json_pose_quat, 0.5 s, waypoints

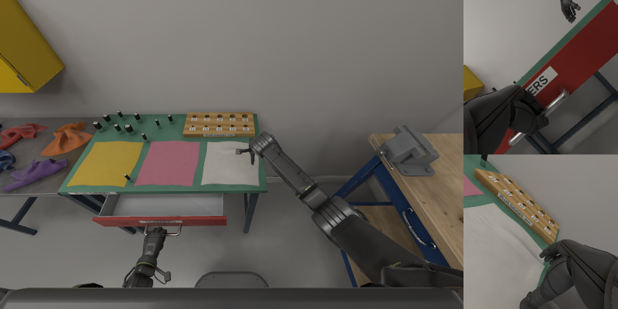R 607 -88 881, 0 0 -100, 100 0 0, 75, tips 12 -5 105, 18 83 106, 3 83 105, -10 83 102, -23 82 89. L 314 277 719, 54 0 -84, -84 0 -54, 0, tips 13 -36 103, 17 -48 104, 3 -47 105, -10 -50 102, -23 -51 92. Base. Head 0 52. Camera 129 1 1496, 61 0 -79, 0 -100 0
{"right": {"position": [0.607, -0.088, 0.881], "rotation": [0.000, 0.708, 0.706, -0.001], "gripper": 0.075, "thumb": [0.012, -0.005, 0.105], "index": [0.018, 0.083, 0.106], "middle": [0.003, 0.083, 0.105], "ring": [-0.010, 0.083, 0.102], "little": [-0.023, 0.082, 0.089]}, "left": {"position": [0.314, 0.277, 0.719], "rotation": [0.199, -0.678, 0.680, -0.196], "gripper": 0.000, "thumb": [0.013, -0.036, 0.103], "index": [0.017, -0.048, 0.104], "middle": [0.003, -0.047, 0.105], "ring": [-0.010, -0.050, 0.102], "little": [-0.023, -0.051, 0.092]}, "base": [0.000, 0.000, 0.000], "head": [0.000, 0.908]}

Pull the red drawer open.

{"right": {"position": [0.606, -0.088, 0.882], "index": [0.018, 0.082, 0.105]}, "left": {"position": [0.249, 0.277, 0.721], "rotation": [0.189, -0.684, 0.679, -0.190], "thumb": [0.015, -0.059, 0.091], "index": [0.017, -0.035, 0.099], "middle": [0.004, -0.042, 0.102], "ring": [-0.010, -0.045, 0.100], "little": [-0.022, -0.046, 0.091]}, "head": [-0.002, 0.908]}
